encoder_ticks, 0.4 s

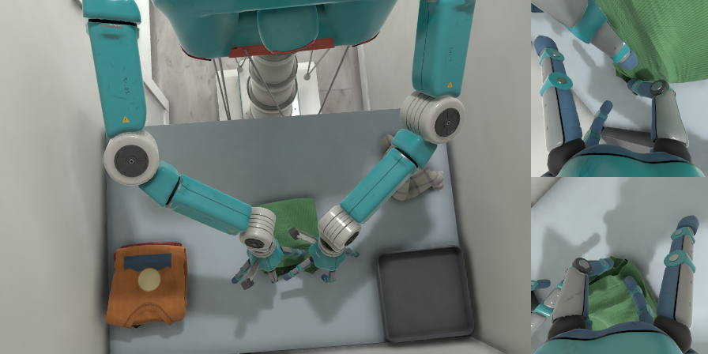R joints 66 20 -87 64 48 -52 -121, 577 -74 846, 46 7 -89, -85 -26 -46, 26, tips 0 -21 123, 89 0 115, 0 19 123, -91 0 113. L joints 54 12 -59 57 35 -59 69, 589 54 845, 44 -12 -89, -88 -25 -40, 35, tips 0 24 123, 92 0 112, 0 -24 123, -96 0 109. Torso joints 553. Base. Camera 493 -74 1932, -13 1 -99, 10 99 0
2800,2273,1062,2780,2597,1456,669,26,0,-21,123,89,0,115,0,19,123,-91,0,113,2658,2184,1380,2698,2445,1381,2831,35,0,24,123,92,0,112,0,-24,123,-96,0,109,553,0,0,2048

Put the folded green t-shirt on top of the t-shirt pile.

2809,2256,1061,2736,2562,1483,675,35,0,-24,124,96,0,109,0,24,123,-96,0,109,2670,2177,1385,2664,2413,1430,2832,34,0,25,123,96,0,108,0,-24,124,-96,0,109,553,0,0,2048
